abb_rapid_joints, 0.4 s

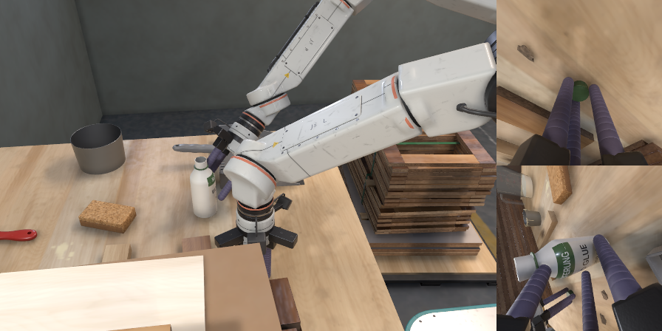R joints 112 32 25 83 72 -11 -99, 807 -227 850, 63 44 -64, 23 -89 -39, 65. L joints 106 -16 15 53 4 -62 100, 720 -20 794, 0 0 -100, -83 56 0, 31. Torso joints 726. Camera 780 525 1433, -7 -81 -58, -100 10 -1
T_ROB_R: MoveAbsJ [112.0,32.2,24.8,83.2,72.3,-11.2,-98.6], vmax, fine, tool0;
T_ROB_R: g_MoveTo 65.2;
T_ROB_L: MoveAbsJ [105.8,-16.4,15.0,52.9,4.2,-61.9,100.3], vmax, fine, tool0;
T_ROB_L: g_MoveTo 30.8;
Set_torso [726.3];

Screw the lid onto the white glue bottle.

T_ROB_R: MoveAbsJ [117.4,31.1,20.0,87.1,69.2,-16.3,-93.5], vmax, fine, tool0;
T_ROB_R: g_MoveTo 40.4;
T_ROB_L: MoveAbsJ [110.1,-15.9,15.9,56.3,5.2,-62.7,100.5], vmax, fine, tool0;
T_ROB_L: g_MoveTo 25.9;
